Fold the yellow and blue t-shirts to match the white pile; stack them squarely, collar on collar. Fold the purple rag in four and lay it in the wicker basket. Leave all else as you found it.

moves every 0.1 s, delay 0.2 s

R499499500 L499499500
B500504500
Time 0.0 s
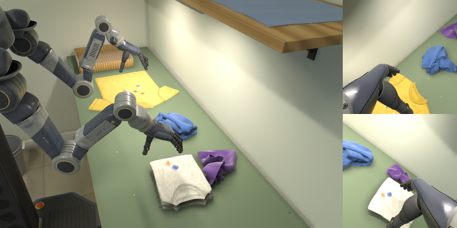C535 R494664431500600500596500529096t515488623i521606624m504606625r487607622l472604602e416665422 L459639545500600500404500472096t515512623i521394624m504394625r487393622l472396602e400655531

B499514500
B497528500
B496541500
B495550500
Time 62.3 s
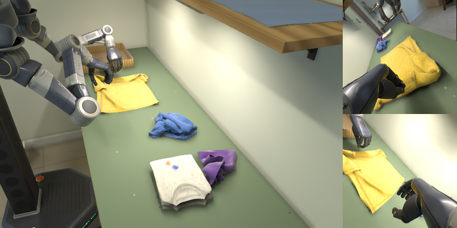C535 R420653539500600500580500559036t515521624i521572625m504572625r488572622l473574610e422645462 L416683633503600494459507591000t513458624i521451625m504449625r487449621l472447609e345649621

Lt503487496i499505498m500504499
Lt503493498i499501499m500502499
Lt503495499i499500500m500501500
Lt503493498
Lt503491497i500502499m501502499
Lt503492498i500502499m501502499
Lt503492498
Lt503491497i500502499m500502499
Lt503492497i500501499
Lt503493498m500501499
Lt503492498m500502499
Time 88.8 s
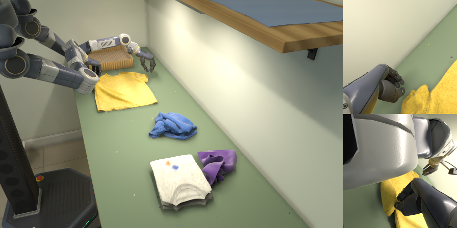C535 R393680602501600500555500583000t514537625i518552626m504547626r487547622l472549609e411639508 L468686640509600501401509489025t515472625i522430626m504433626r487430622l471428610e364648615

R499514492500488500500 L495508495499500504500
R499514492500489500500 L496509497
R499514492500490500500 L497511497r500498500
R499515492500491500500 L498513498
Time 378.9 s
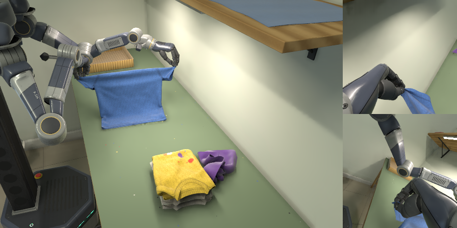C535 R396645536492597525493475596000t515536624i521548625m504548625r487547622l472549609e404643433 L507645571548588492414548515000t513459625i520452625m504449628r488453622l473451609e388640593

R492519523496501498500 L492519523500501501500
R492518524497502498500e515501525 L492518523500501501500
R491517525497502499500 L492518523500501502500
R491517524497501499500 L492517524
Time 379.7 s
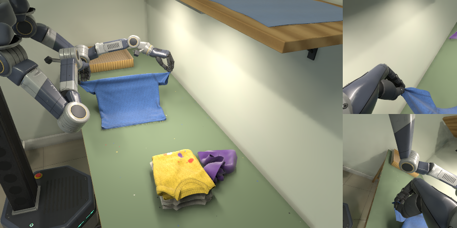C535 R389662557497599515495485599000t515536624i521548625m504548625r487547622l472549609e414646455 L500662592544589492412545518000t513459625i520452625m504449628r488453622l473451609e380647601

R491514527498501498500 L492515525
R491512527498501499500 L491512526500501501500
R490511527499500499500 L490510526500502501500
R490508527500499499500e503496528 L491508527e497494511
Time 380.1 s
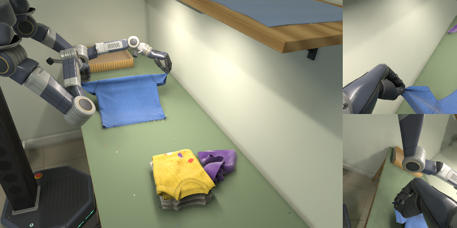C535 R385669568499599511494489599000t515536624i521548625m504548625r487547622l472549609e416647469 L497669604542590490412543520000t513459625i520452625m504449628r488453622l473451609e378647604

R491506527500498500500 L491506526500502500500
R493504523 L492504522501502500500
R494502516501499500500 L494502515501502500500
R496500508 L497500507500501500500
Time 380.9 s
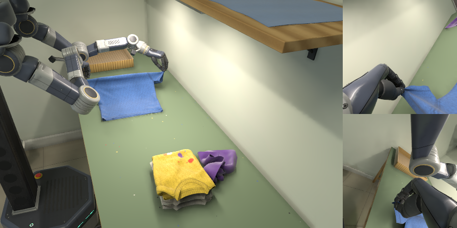C535 R381672582499599510491490599000t515536624i521548625m504548625r487547622l472549609e416645483 L493673617541591489413542523000t513459625i520452625m504449628r488453622l473451609e376645609

R499500499
R500500498 L499498498
R500500497 L499498497
hold
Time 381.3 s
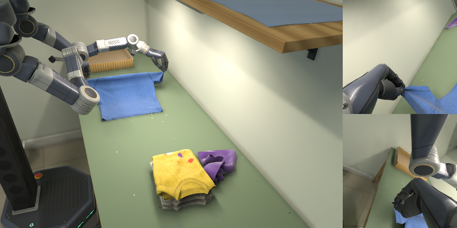C535 R381672582499599510491490599000t515536624i521548625m504548625r487547622l472549609e416645483 L493672617541591489412542523000t513459625i520452625m504449628r488453622l473451609e376645609

hold
hold
hold
hold
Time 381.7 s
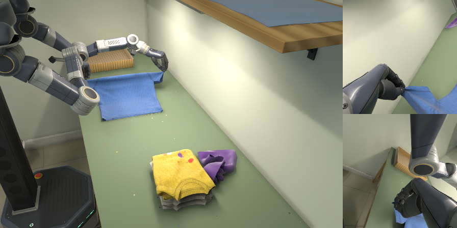C535 R381673582499599510491489599000t515536624i521548625m504548625r487547622l472549609e416645482 L493672617541591489412542523000t513459625i520452625m504449628r488453622l473451609e376645609

hold
hold
hold
hold
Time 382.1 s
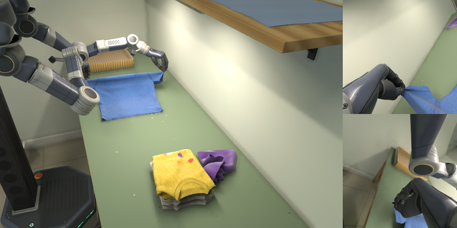C535 R381673582499599510491490599000t515536624i521548625m504548625r487547622l472549609e416645482 L493672617541591489412542523000t513459625i520452625m504449628r488453622l473451609e376645609

hold
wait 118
R500500496499500500500 L500499495
R501500492 L502500492500499500500
R502501489498500500500 L503501488500498500500
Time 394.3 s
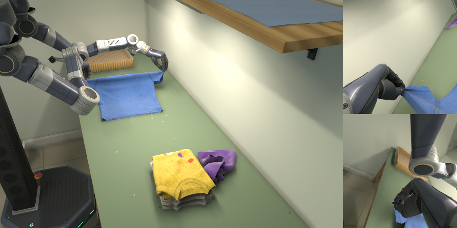C535 R382673581499600510491490599000t515536624i521548625m504548625r487547622l472549609e416645482 L493672616541591489412542523000t513459625i520452625m504449628r488453622l473451609e376645608

R503503488497500500500 L503502486500497500500
R503505487 L503504486
R502507487 L502506487
R503509489 L502509488
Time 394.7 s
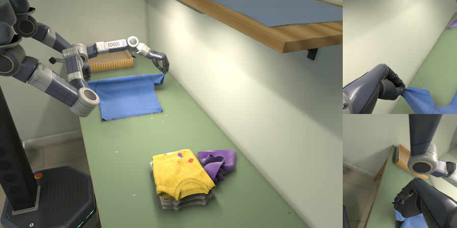C535 R383674576499600507491493599000t515536624i521548625m504548625r487547622l472549609e416646478 L495674611541591490412542520000t513459625i520452625m504449628r488453622l473451609e376647606

R503511489 L502511489
R502511489e498503486 L502511490
R502511490 L502510490
R502512491 L502511490
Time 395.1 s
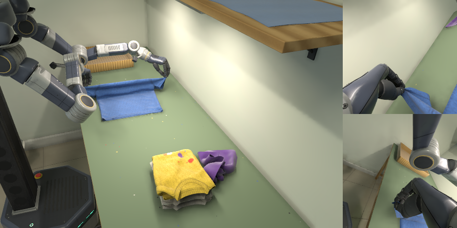C535 R384679572499600507491493599000t515536624i521548625m504548625r487547622l472549609e414649471 L496679607541591490412542520000t513459625i520452625m504449628r488453622l473451609e377648604

R502512491 L502511491
R502512491 L502511491
R501512491 L501511491
R502512491 L501512491
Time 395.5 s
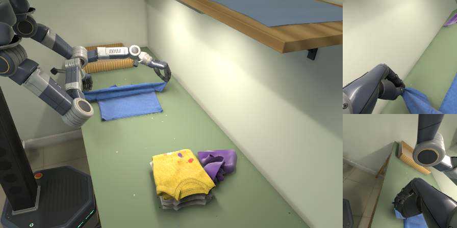C535 R386684568499600507491493599000t515536624i521548625m504548625r487547622l472549609e412651465 L497684603541591490412542520000t513459625i520452625m504449628r488453622l473451609e378648601

R502512492500500499500 L501512492
R502512492 L501511492
R501512493 L501511493
R500510494 L501510494
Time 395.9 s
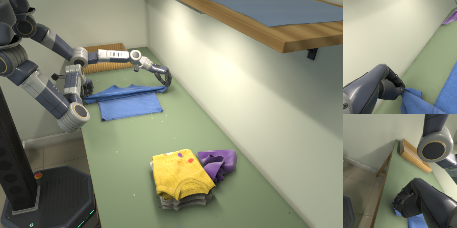C535 R387690564500600507491493599000t515536624i521548625m504548625r487547622l472549609e409652460 L498690599541591490412542520000t513459625i520452625m504449628r488453622l473451609e379649599

R500507496 L500506496
R500504498 L499502497
L499500499
hold
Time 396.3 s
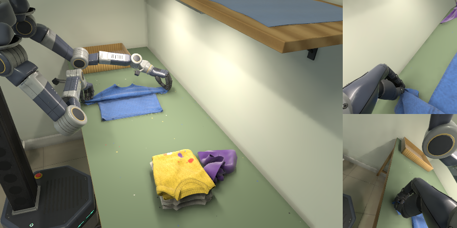C535 R387693563500600507491493599000t515536624i521548625m504548625r487547622l472549609e408653458 L499693598541591490412542520000t513459625i520452625m504449628r488453622l473451609e380649597

hold
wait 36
R498499502 L498499501
R497499504 L497499504
R497500507 L496499507500499500500
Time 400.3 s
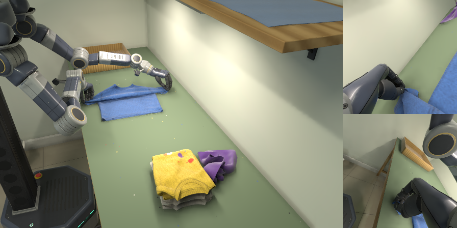C535 R387693563500600507491493599000t515536624i521548625m504548625r487547622l472549609e408653458 L499693598541591490412542520000t513459625i520452625m504449628r488453622l473451609e380649597

R496500510 L496499509
R495500510500499500500 L495499510500499500500
R496499510 L495498511
R496499510 L495498510500499500500
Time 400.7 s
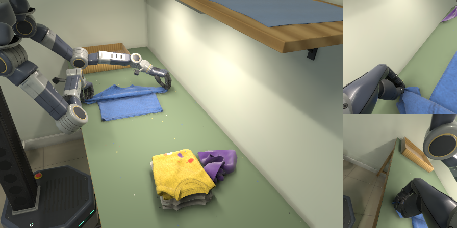C535 R386694567499600507491493599000t515536624i521548625m504548625r487547622l472549609e408654463 L497693602541591491411542519000t513459625i520452625m504449628r488453622l473451609e379649598

R495500510 L496498510500498499500
R495500510 L496499510
R496499510 L495499510501499500500
R496499510500499500500 L495499510
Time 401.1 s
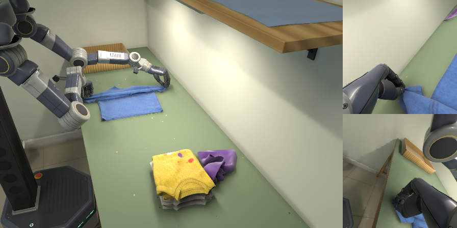C535 R384694572499600507490493599000t515536624i521548625m504548625r487547622l472549609e409654468 L496693607542590492411543517000t513459625i520452625m504449628r488453622l473451609e377650600

R496500510 L496499509500499500500
R496500508 L497499508
R497499505501500500500 L497499505500499500500
hold
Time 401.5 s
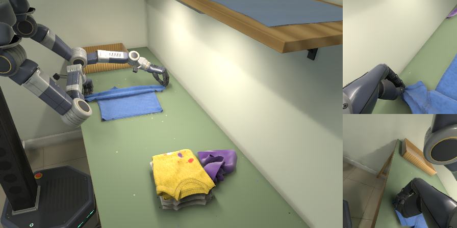C535 R383694576499600506489494599000t515536624i521548625m504548625r487547622l472549609e409654473 L494693611542591492411542516000t513459625i520452625m504449628r488453622l473451609e376650601

hold
R499500499 L499499499
hold
L499498499
R500498496e503497498 L500497496
R501497493 L501497493500501500500
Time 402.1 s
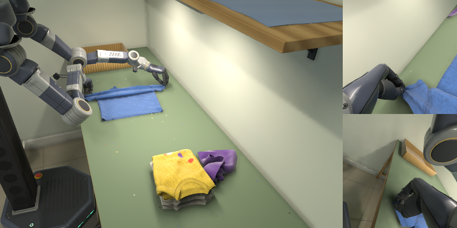C535 R383694577499600507489493599000t515536624i521548625m504548625r487547622l472549609e409654474 L494693612542591493411542516000t513459625i520452625m504449628r488453622l473451609e376650601

R503497489500501500500 L503496488
R504496486 L504495485500502500500
R504496484 L504496485
R504498484500501500500 L504497485500502500500
